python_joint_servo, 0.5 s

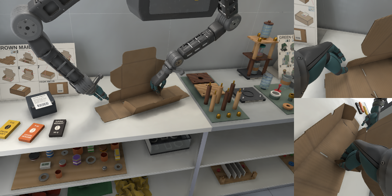R joints 27 41 -103 104 3 -34 2, 194 -80 37, 27 -17 -95, -8 98 -19, 0, tips 14 37 124, 21 50 124, 5 49 123, -12 52 120. L joints 2 64 -84 99 100 28 5, 201 236 52, -1 -62 -78, -98 -15 13, 24, tips 15 -28 124, 21 -66 125, 4 -67 126, -12 -67 122. Torso joints 608. Base. Camera -872 456 762, 77 -33 -55, -37 -93 5
right.servo_j([0.471, 0.720, -1.805, 1.818, 0.053, -0.597, 0.029])
right.gripper.move(0.000)
right.move_thumb(0.014, 0.037, 0.124)
right.move_index(0.021, 0.050, 0.124)
right.move_middle(0.005, 0.049, 0.123)
right.move_ring(-0.012, 0.052, 0.120)
left.servo_j([0.042, 1.117, -1.474, 1.720, 1.745, 0.494, 0.082])
left.gripper.move(0.024)
left.move_thumb(0.015, -0.028, 0.124)
left.move_index(0.021, -0.066, 0.125)
left.move_middle(0.004, -0.067, 0.126)
left.move_ring(-0.012, -0.067, 0.122)
torso.move(0.608)
base.move(0.000, 0.000, 0.000)

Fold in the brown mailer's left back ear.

right.servo_j([0.471, 0.713, -1.810, 1.794, 0.061, -0.584, 0.025])
right.move_thumb(0.018, 0.065, 0.111)
right.move_index(0.020, 0.038, 0.118)
right.move_middle(0.005, 0.042, 0.120)
right.move_ring(-0.012, 0.051, 0.120)
left.servo_j([-0.066, 1.011, -1.488, 1.773, 1.913, 0.749, -0.231])
left.move_index(0.021, -0.067, 0.125)
left.move_middle(0.004, -0.067, 0.125)
